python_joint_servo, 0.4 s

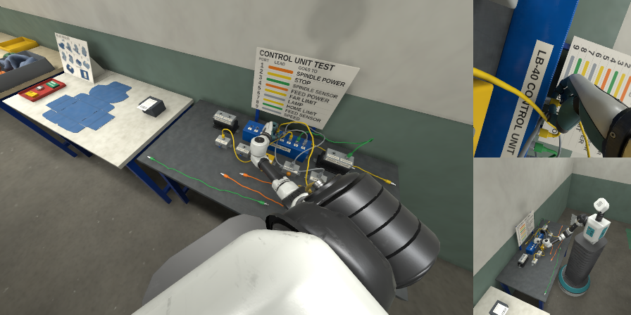R joints 7 21 67 -61 -54 26, 433 -567 102, -21 -91 -37, 96 -26 8, 2, tips 15 35 105, 18 58 108, 6 46 62, -10 43 56, -22 42 50. Torso joints 438. Base. Head -33 55. Camera 52 -44 730, 48 -31 -82, -54 -84 0
arm.servo_j([0.117, 0.374, 1.162, -1.070, -0.947, 0.450])
arm.gripper.move(0.002)
arm.move_thumb(0.015, 0.035, 0.105)
arm.move_index(0.018, 0.058, 0.108)
arm.move_middle(0.006, 0.046, 0.062)
arm.move_ring(-0.010, 0.043, 0.056)
arm.move_little(-0.022, 0.042, 0.050)
torso.move(0.438)
base.move(0.000, 0.000, 0.000)
head.move(-0.576, 0.959)

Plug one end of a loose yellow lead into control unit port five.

arm.servo_j([0.120, 0.348, 1.209, -1.070, -0.980, 0.405])
arm.gripper.move(0.015)
arm.move_thumb(0.018, 0.025, 0.107)
arm.move_index(0.017, 0.069, 0.108)
arm.move_middle(0.007, 0.043, 0.073)
arm.move_ring(-0.010, 0.041, 0.062)
arm.move_little(-0.022, 0.040, 0.056)
